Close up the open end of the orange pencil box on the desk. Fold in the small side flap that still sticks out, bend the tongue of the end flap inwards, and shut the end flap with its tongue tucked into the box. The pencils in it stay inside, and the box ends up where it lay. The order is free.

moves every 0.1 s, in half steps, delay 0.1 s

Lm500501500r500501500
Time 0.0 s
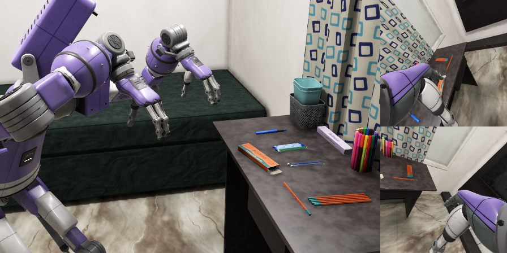C524 R475611499500600500583500444096t515488623i521606624m504606625r487607622e418579449 L509622584500600500417500555096t515512623i521394624m504394625r487393622e458629636

R511502499499498497500t500506501i500494501m500494500r500494500e497494501 L508500501500496500500t500496501i500505501m500505500r500505500
R530502499497494495500t500511501i500489501m500488500r500488500e496486505 L520500504498490499500r500505500
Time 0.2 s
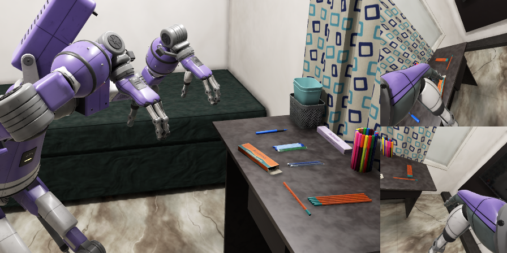C524 R475611499501600500583499445096t515489623i521604625m504605625r487605622e417579449 L509622584500600500416500555096t515511623i521396625m504395625r487395622e458629636

R549504499499492491500t500511501i500488501m500488500r500488500e501490509 L532500506496484501500t500496501i500505501m500505500r500505500
R563506500497488489500t500512500i500488500m500488500r500488500 L542500507496478501500t500494500i500504500m500505500r500505500
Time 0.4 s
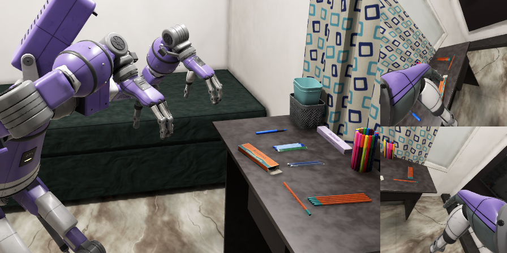C524 R481611499504600499585496447082t515498624i521595626m504596625r488596622e417577450 L513622584500600499413501550094t515508624i521400625m504399625r488399622e458628636

R578510498497486484500t500512500i500489500m500488500r500488500 L551500506494472498500t500493501i500503500m500501500
R589510498497484482500t500512500i500489500m500488500r500488500 L558498508494468498500t500484502i500508501m500504500
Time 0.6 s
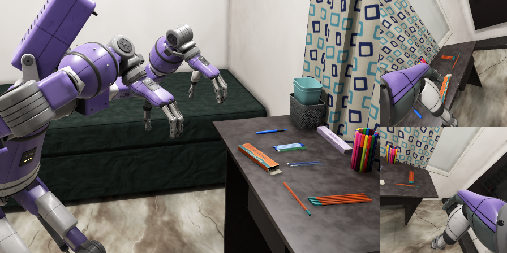C524 R489612499509600498587491452068t515505624i521587626m504589625r488589622e419579451 L518622585500600497408502540086t515503624i521403625m504401625r488402622e459625636

R593510499497482482500t500512500i500489500m500488500r500488500 L560500509494468498500t500497500i500502500m500502500
R597512498496482480500t500511500i500489500m500488500r500488500 L562500510492466498500t500503499i500499500
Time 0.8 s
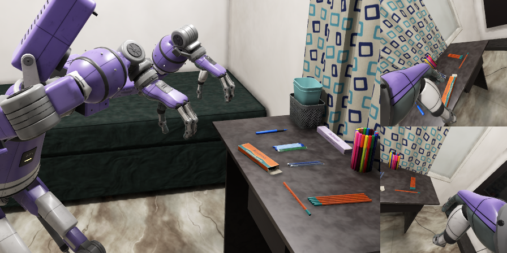C524 R500613499515599498590485458054t515512624i521581626m504581625r488581622e422582453 L525622586501600495404502529076t515496626i521407626m504403625r488402622e460622636

R595514497496484480500t500510500i500488500m500488500r500488500 L562500510492466498500
R594514497496484480500t500509500i500487500m500488500r500488500 L562498510494466498500
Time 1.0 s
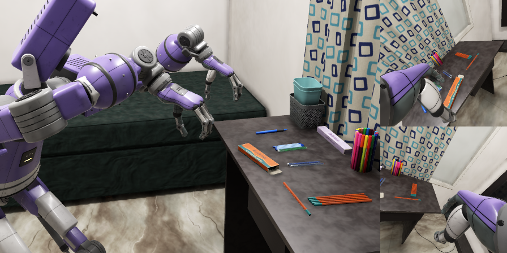C524 R510615499522598497591479464040t515519624i521573626m504573625r488573622e424585455 L532622587502600492401503516083t515501624i521404626m504403625r488402622e461618636

R595514499496482480500t500509500i500487500m500488500r500488500 L560498509494468500500t500502500
R595516497496482480500t500510500i500493500m500495500r500495500 L562498510492468498500
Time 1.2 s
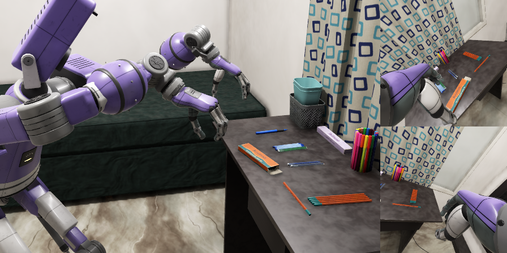C524 R518615498527596497591473469030t515523624i521567626m504568626r488568622e426586456 L537622588503600491400503507084t515503624i521403626m504403625r488402622e461615636

R595518497496482480500t500510500i500494500m500494500r500494500 L562500510492466498500
R595518497496482480500t500504499i500495499m500497499r500497500 L560500509492466498500
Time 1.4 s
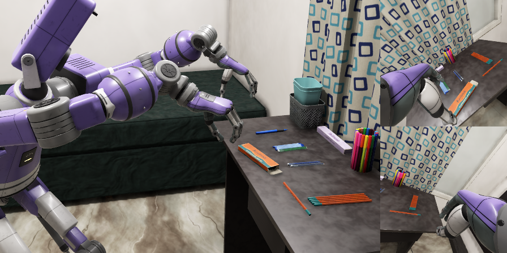C524 R531617498535594498591465477017t515530625i521562626m504563626r487563622e430591462 L545622589505599488400503491085t515503624i521403626m504403625r488402622e463607634

R587520497497484482500t501513496i500490497m500493498 L556498508494468498500
R572520498497488484500t500501500i500499500m500499500 L548500507494474498500
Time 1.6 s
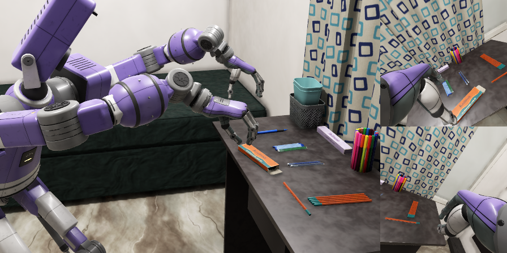C524 R541620498541591499590460483009t515534623i521557625m504560625r488560622e433595467 L552622590506599486402503479085t515503624i521403626m504403625r488402622e465600632

R551520498498490487500t501509498i500497499m500498500 L535500503496482499500
R534520500499492489500t499496502i500505501m500502501 L524500504496486499500
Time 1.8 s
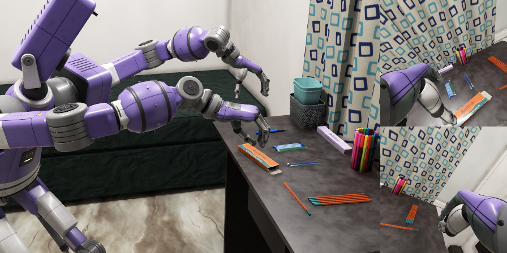C524 R547622498545589500589456487006t515537623i521556625m504559625r488560622e435598471 L556622590508599485404503472085t515503624i521403626m504403625r488402622e466596630

R517516499 L514500502
L506500500501496498500
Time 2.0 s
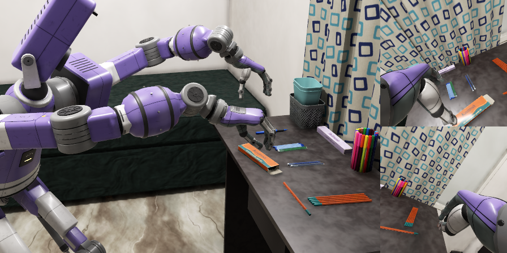C524 R549623498547588500588454489008t515536624i521558625m504559625r488560622e436600472 L557622590508598484405503469085t515503624i521403626m504403625r488402622e467594629

R502500501
L500498500500500500500
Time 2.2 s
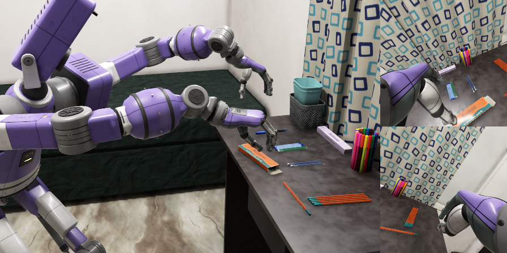C524 R550623498547588500588453489011t515534624i521560625m504560625r488560622e436600472 L558622590509598485405504468085t515503624i521403626m504403625r488402622e467594629

hold
L500500500
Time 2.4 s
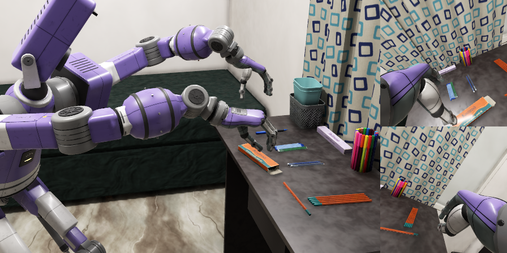C524 R550623498547588500588453489011t515534624i521560625m504560625r488560622e436600472 L558622591509598485405503468085t515503624i521403626m504403625r488402622e467594629

R500506500 L500504500
R503516499e501510496 L500514500e502514501
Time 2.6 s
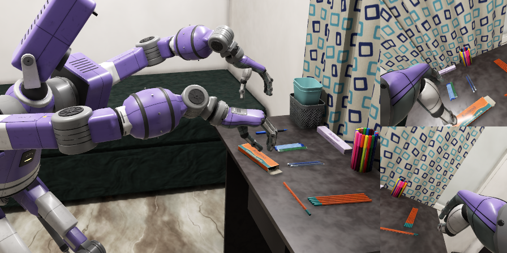C524 R550624498547588500588453489011t515534624i521560625m504560625r488560622e436600472 L558622591509598485405504468085t515503624i521403626m504403625r488402622e467594629

R503528499e504522495 L500528500e503526499
R503538499e504534489 L501538498e504540499
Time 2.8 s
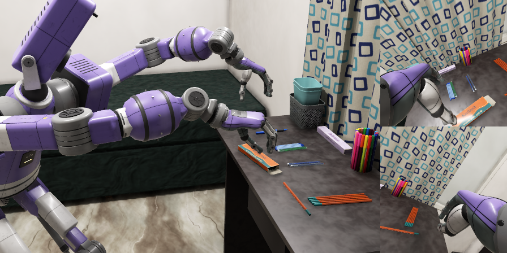C524 R550627498547588500588453488011t515534624i521560625m504560625r488560622e436603472 L558625591509598485405503468085t515503624i521403626m504403625r488402622e467597629

R500544500e505538485 L503544499500500500500e504548499
R500556500e506546483 L500556500e506558502
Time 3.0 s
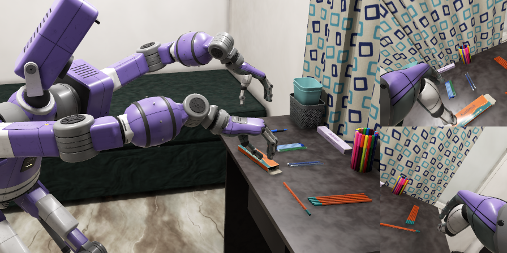C524 R550632498547588501588453488011t515534624i521560625m504560625r488560622e437607470 L558630590509598485405503468085t515503624i521403626m504403625r488402622e468602629

R503558499e507548484 L500558500e506560502
R503550499e507544485 L503550499e506556500
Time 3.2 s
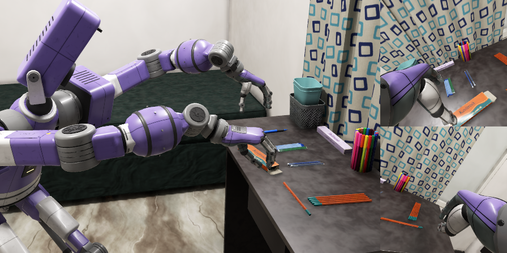C524 R550639497547588500588453489011t515534624i521560625m504560625r488560622e438612469 L558636590509598485405503468085t515503624i521403626m504403625r488402622e468609629

R500542500e507540485 L500542500e507554498
R500544500e507542484 L500544500e507558498
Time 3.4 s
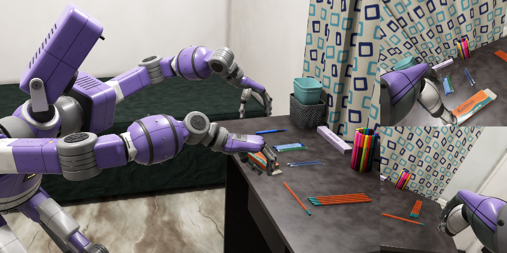C524 R550644497547588500588453489011t515534624i521560625m504560625r488560622e438617467 L558641590509598485405503468085t515503624i521403626m504403625r488402622e469615629

R500544500e507544484 L500544500e507562498
R500546500e507546484 L500546500e509564497
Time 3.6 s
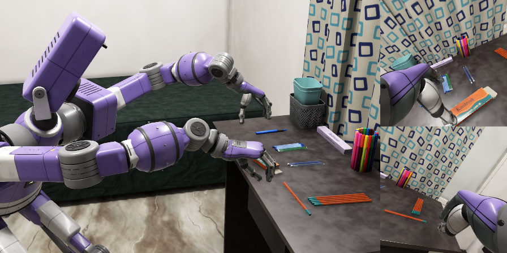C524 R550649497547588500588453489011t515534624i521560625m504560625r488560622e439622465 L558646590509598485405503468085t515503624i521403626m504403625r488402622e469622629

R500544500e507544484 L500544500e509564497
R500540500e507542484 L500540500e509562497
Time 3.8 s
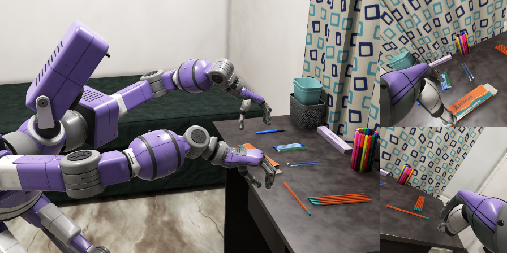C524 R550654497547588500588453488011t515534624i521560625m504560625r488560622e440627463 L558651590509598485405503468085t515503624i521403626m504403625r488402622e470629629

R500540500e507544484 L500542500e510564495
R500542500e509546484 L500544500e510568495
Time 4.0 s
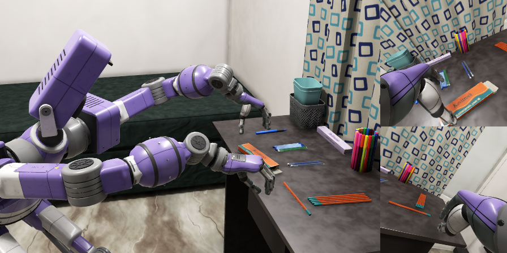C524 R550658497547588500588453489011t515534624i521560625m504560625r488560622e441631462 L558656590509598485405503468085t515503624i521403626m504403625r488402622e471636629

R500544500e507544484 L500544500e510568495
R500538500e507540485 L500540500e510566495
